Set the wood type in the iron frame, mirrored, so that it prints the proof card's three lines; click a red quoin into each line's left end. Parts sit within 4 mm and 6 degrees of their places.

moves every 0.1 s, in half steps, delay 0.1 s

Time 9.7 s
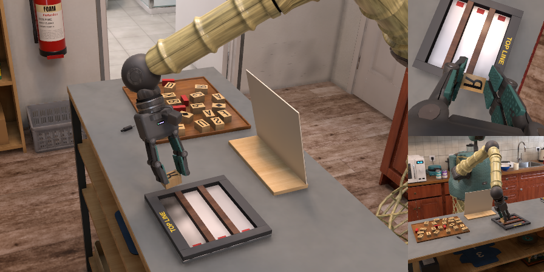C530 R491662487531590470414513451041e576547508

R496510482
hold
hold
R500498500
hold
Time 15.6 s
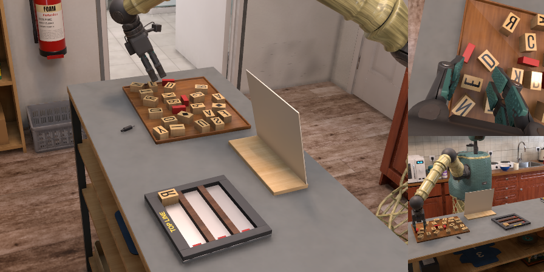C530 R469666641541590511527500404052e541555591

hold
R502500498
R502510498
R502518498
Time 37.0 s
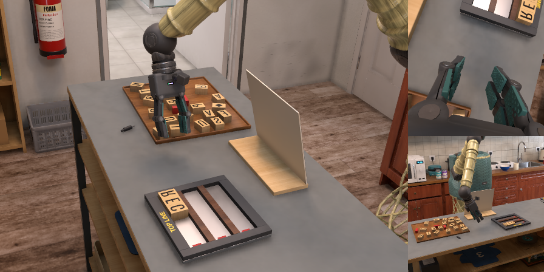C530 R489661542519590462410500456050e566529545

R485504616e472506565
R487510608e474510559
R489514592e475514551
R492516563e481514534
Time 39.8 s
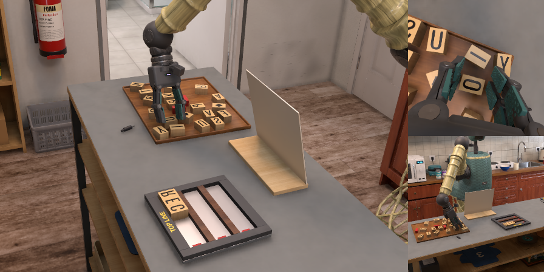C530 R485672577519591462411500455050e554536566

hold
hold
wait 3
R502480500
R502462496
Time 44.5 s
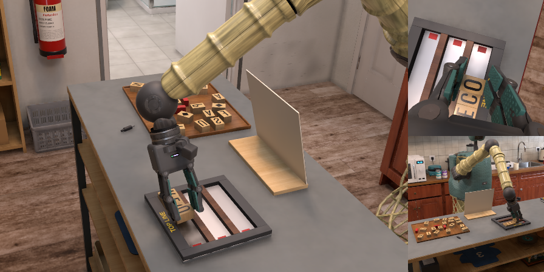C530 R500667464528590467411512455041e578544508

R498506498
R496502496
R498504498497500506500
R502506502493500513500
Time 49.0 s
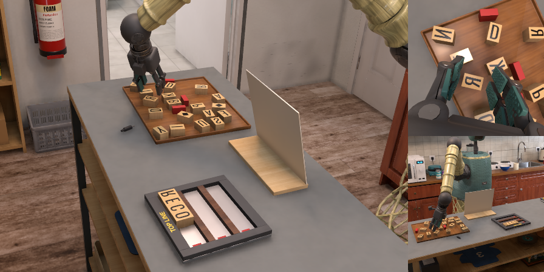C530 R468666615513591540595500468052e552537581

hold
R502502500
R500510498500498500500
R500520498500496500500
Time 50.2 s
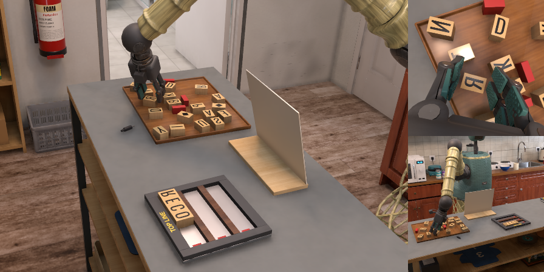C530 R468672615512590541596500470052e550540580

hold
hold
hold
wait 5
R502480500
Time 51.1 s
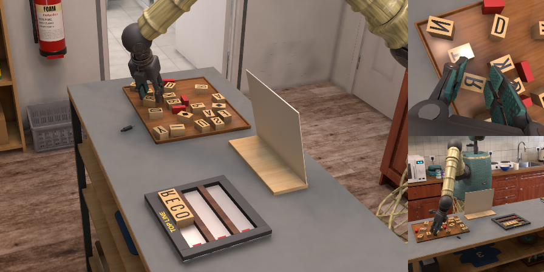C530 R468672614513590541596500470041e550540580

R502460498
R506448483500498500500
R510450463500496500500
R516460434500490500500
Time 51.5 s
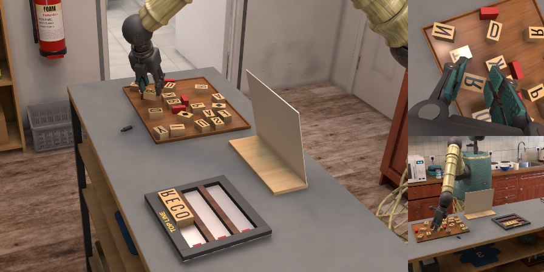C530 R468664612512591541596500471041e553536580

R521474409500486498500
R525486391500484496500
R528494379500484496500
R530498374500482496500
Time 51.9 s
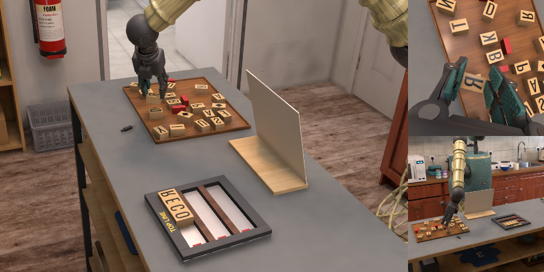C530 R473659592509590542598499482041e559529570

R530500374500482496500
R530500374498484496500
R530500376498484496500
R528498377500482496500
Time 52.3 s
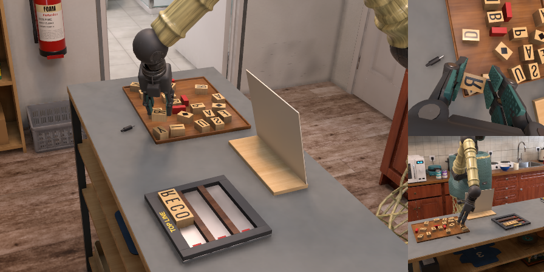C530 R479659564506590543600496495041e564527556

R528498375500482498500
R530498372500482498500
R530500374500482496500
R528500377500482496500
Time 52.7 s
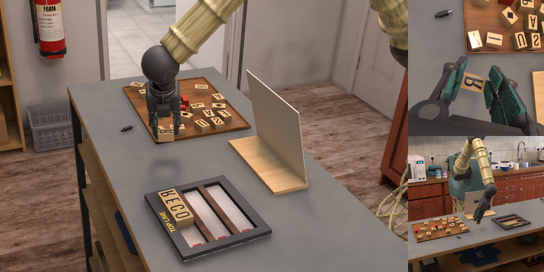C530 R485659537501590544599494509041e569527542

R528500377500482496500
R528500375500482496500
R530500374500482498500
R530500374500482498500
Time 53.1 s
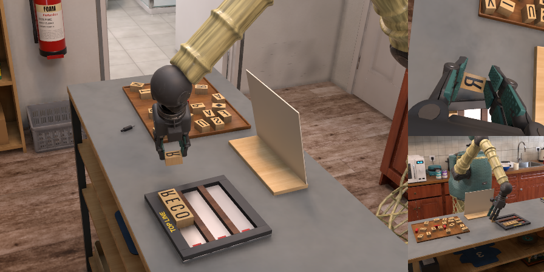C530 R491659510498590544597491522041e574530529

R530500374500482498500
R528502375500482496500
R528504377500482496500
R525510387500484498500
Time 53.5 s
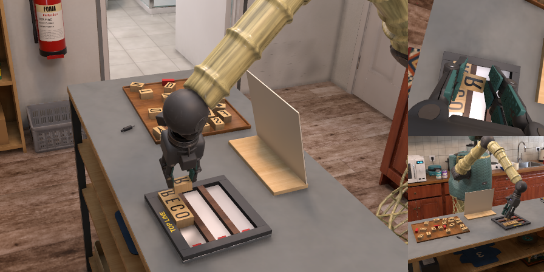C530 R497660482494590544593489535041e578536516

R523514403500486498500
R515516432500490498500
R508514461
R504508483498498500500
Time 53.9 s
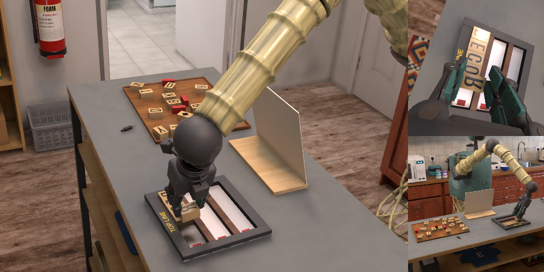C530 R501663464491590544589487543041e580543506

hold
hold
hold
hold
R500500500
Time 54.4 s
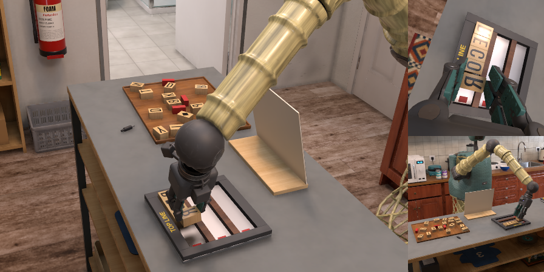C530 R501663462491590543589488544041e580544505

R500500500
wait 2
R500504500
R500508500
R500510500
R500510500
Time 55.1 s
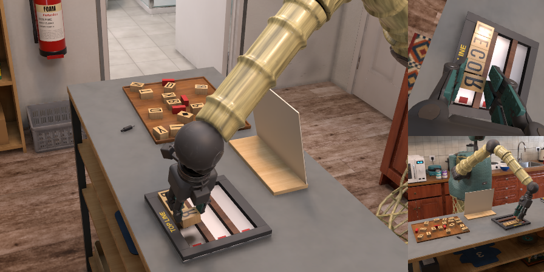C530 R501664462491590543589488544041e580545505

R502510500
R502512500
R500512500
R500510500
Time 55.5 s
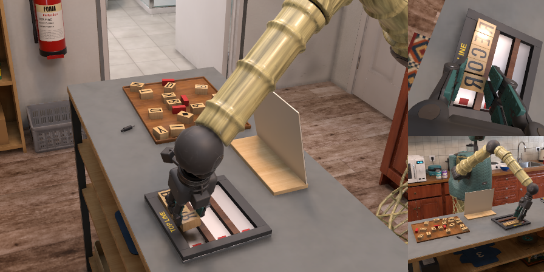C530 R501667462491590543589488544041e579546504

R498506498
R496502496
R498502498499500506500
R502506502495500513500
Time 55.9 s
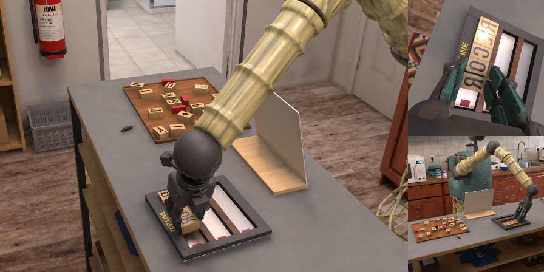C530 R501668462491590543589488544041e578548504

R504508504491500515500
R504508504493500513500
R503508506495500509500e505488506
R501506506e489494513
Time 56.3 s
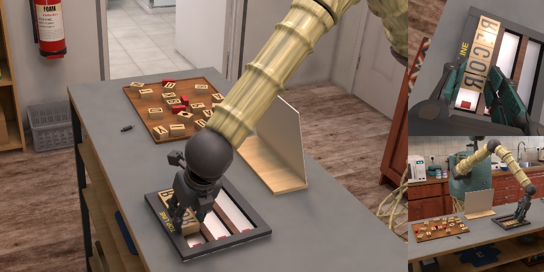C530 R501670463482590539590498544041e583544503

R500506504500500500510e487500511
R502504500500500500504e492502505
hold
hold
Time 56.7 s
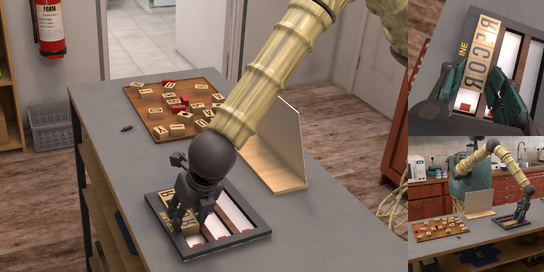C530 R502671463481590538590500544045e581543505

hold
hold
hold
hold
hold
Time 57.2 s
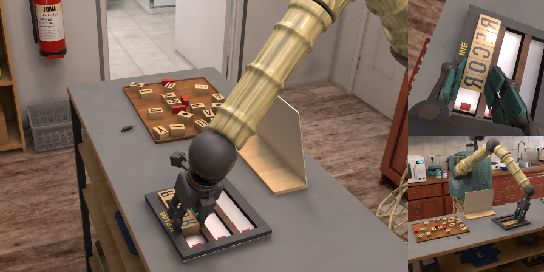C530 R502671463481590538590500544045e581543505

R500484500
R500470502
R497462514
R493464533500502500507
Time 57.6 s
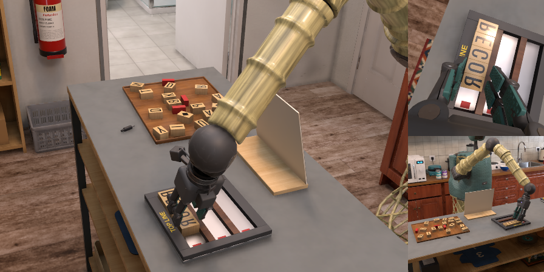C530 R502667464481590538590500544045e582541506

R486472562500504500500
R480482586500504500500
R476488605500506500500
R475496615502506500500
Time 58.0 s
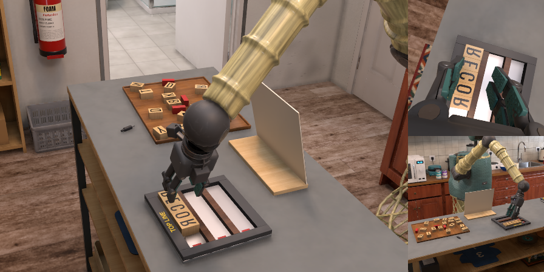C530 R498662479481590538591501542052e582534513

R474498619502506500500
R473500617500506500500
R474498619500508500500
R474500619500508500500
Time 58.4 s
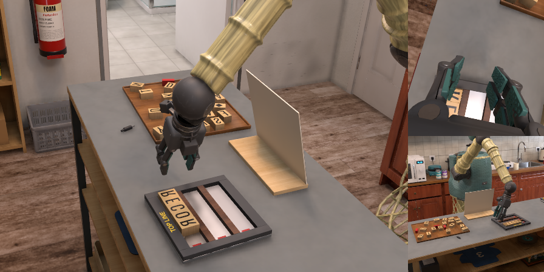C530 R492662504483590539593501538052e578528526

R473500617500506500500
R473498617502506500500
R474498619502506500500
R474500619500506500500
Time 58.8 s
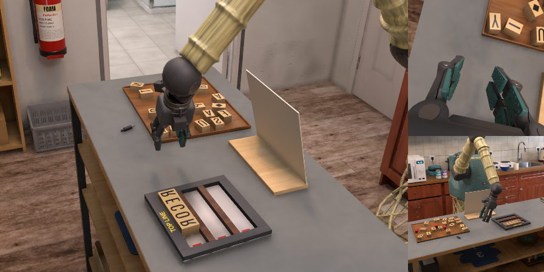C530 R487661531486590540594500533052e574524539

R474500619500506500500
R473498617502506500500
R473498617502506500500
R473500617500506500500
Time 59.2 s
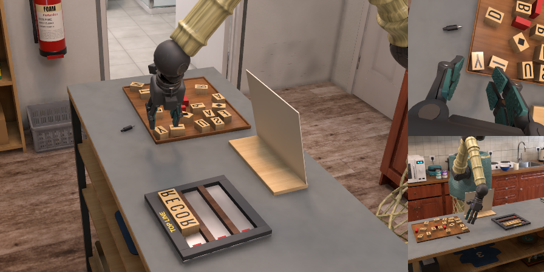C530 R481662557488591541596500529052e569523553

R474502619500508502500
R473504617502506502500
R476508605502504500500
R481512588500506500500
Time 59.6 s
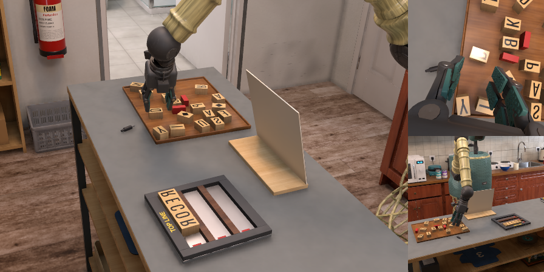C530 R475662582490591541597500524052e565523568

R486514564
R492512539
R497506514
hold
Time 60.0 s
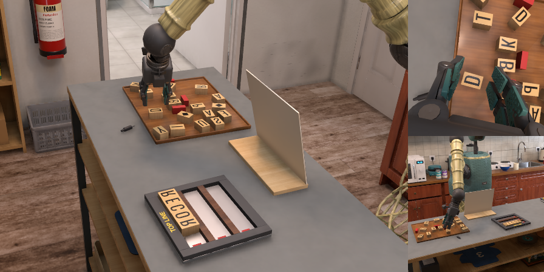C530 R472665595491591541598500522052e561526576

hold
hold
R500510500
R500522500
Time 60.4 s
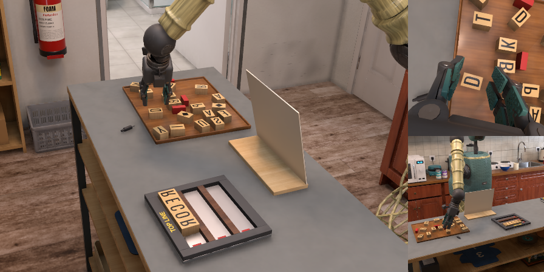C530 R472666595490591541598500522052e561526576

R500524498502502500500
R500522498
R502516498
R502510500
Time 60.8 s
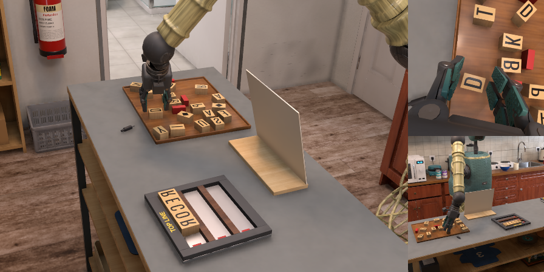C530 R472671595491590542598500521052e558529574

hold
R500502500
R500500500500500500479
hold
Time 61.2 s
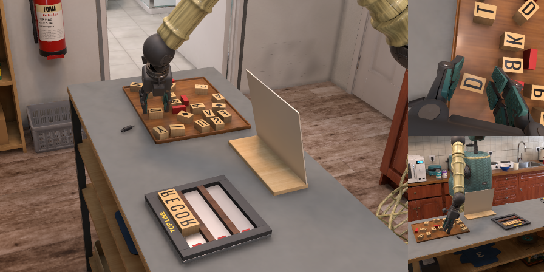C530 R472672595491590542598500521051e558530574

hold
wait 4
R502498498
hold
hold
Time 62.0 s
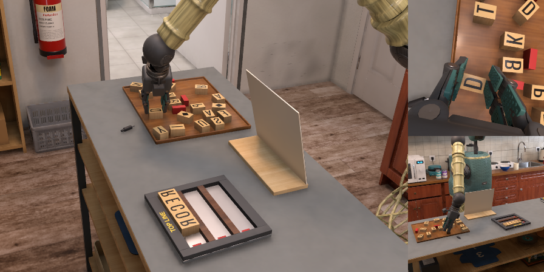C530 R472672595491590542598500521041e558530574

R502498500
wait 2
R502480498
R502462496
R507450485498508500500
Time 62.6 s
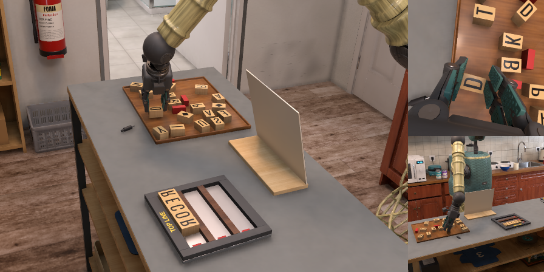C530 R472669595491590542598500521041e558529574

R511450469500520502500
R519460444500536502500
R526474419500550502500
R532486400500560502500
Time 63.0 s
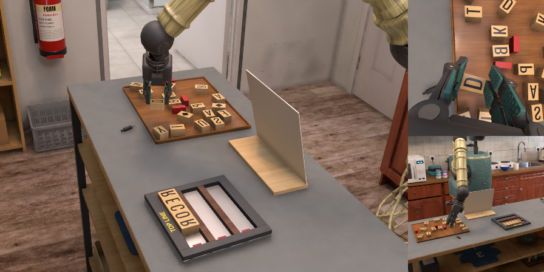C530 R475660586498591542600502502041e563525570

R535496390500566500500
R537500384500568500500
R537502382502570502500
R537500382502570502500
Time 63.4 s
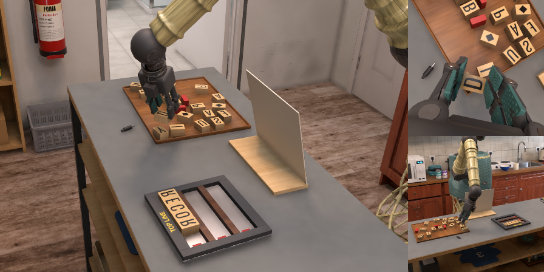C530 R483659562517590539589504454041e564528553

R534500380500570502500
R532500380500570502500
R532502380500570500500
R532502378500572500500
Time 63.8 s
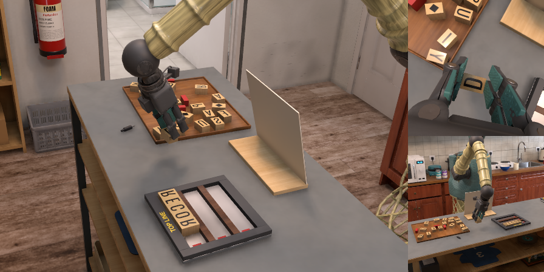C530 R490659536532590528555506416041e565533539

R532500378502572500500
R530500378502570500500
R528500377502570500500
R524500379502570500500
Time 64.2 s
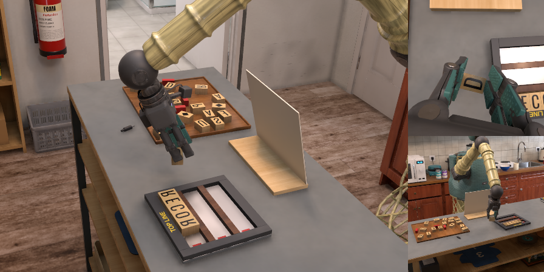C530 R496659510542590510505508400041e567538528

R524500379500570500500
R524500379500572500500
R522500379500572500500
R520502379500570498500e533506452
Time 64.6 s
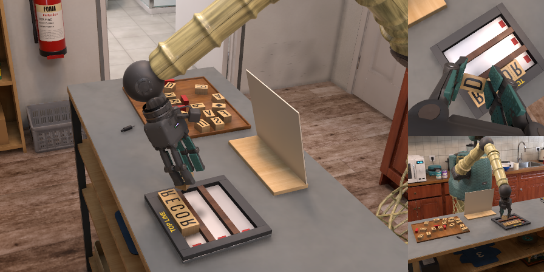C530 R501659483542590489455510411041e572540519

R519506384500568498500
R518510396502564500500
R515514412500556500500e524502476
R510514437500540500500e504498500
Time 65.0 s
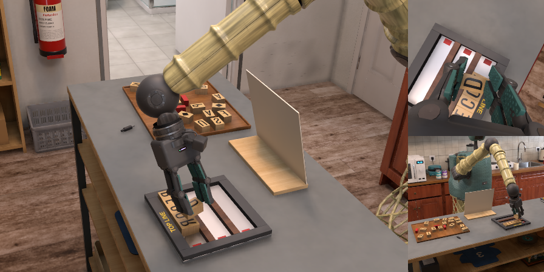C530 R505661460533590472419512442041e580541508

R504514463500524500500
R500508484498512500500
hold
hold
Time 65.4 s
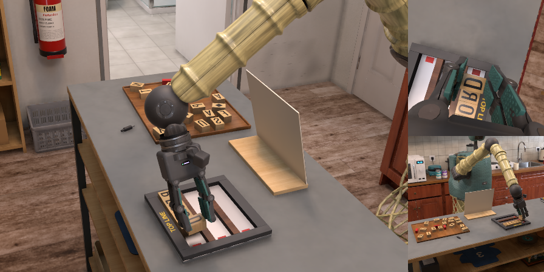C530 R506663452529590467411512456041e581541508

hold
hold
hold
R500502500
R500506500
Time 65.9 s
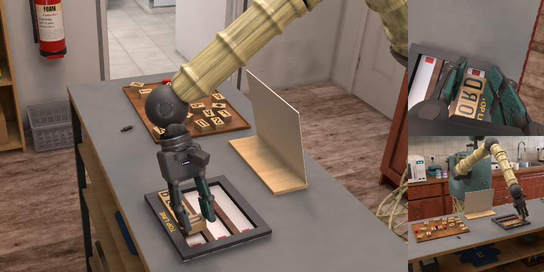C530 R506663452528590467411512456041e580541508

R500510500
R500512500
R500512500
R500512502
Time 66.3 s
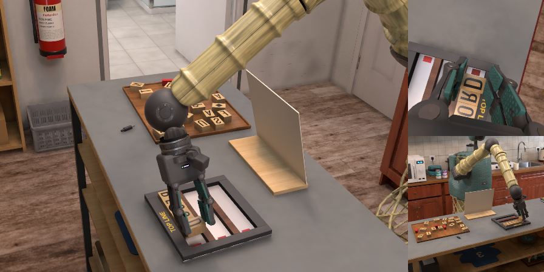C530 R506666452529590467411512456041e580542508

R500510502
R500510500
R498506496
R496502496
